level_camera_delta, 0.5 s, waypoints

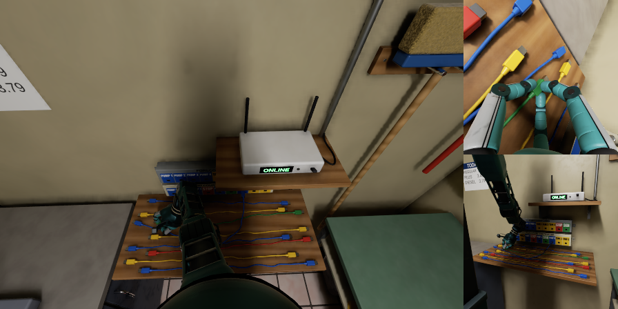R -308 822 376, -67 73 14, -18 -34 92, 12, tips 0 -17 152, 7 4 152, -15 8 152. Base. Camera 1733, 0 73 68, 100 0 0

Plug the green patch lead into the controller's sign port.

R500491501500500500488t500507497i493495496m510494495 B500500500
